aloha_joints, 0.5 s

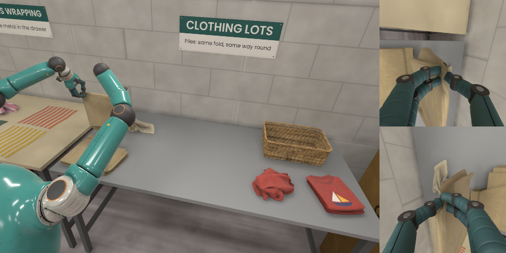R joints 142 47 -81 63 -94 85 48, 707 -103 307, 54 -3 -84, -84 2 -54, 0, tips 0 -8 144, 12 5 145, -12 9 146. L joints 138 51 -76 63 -96 86 41, 716 137 310, 54 -1 -84, 84 -2 54, 1, tips 0 10 144, 12 -10 144, -12 -7 146. Torso joints 358. Base. Camera -297 -685 828, 84 16 -52, 22 -98 4
[2.409, 0.893, -1.321, 1.096, -1.673, 1.493, 0.713, 0.01, 0.000, 0.010, 0.144, 0.012, -0.010, 0.144, -0.012, -0.007, 0.146, 2.470, 0.823, -1.419, 1.097, -1.643, 1.486, 0.846, 0.00, 0.000, -0.008, 0.144, 0.012, 0.005, 0.145, -0.012, 0.009, 0.146, 0.358, 0.000, 0.000, 0.000]

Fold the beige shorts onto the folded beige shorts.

[2.403, 0.922, -1.319, 1.163, -1.674, 1.496, 0.749, 0.00, 0.000, -0.012, 0.131, 0.012, 0.004, 0.138, -0.012, 0.010, 0.136, 2.468, 0.848, -1.418, 1.158, -1.645, 1.488, 0.883, 0.00, 0.000, 0.015, 0.130, 0.012, -0.013, 0.136, -0.012, -0.010, 0.136, 0.358, 0.000, 0.000, 0.000]
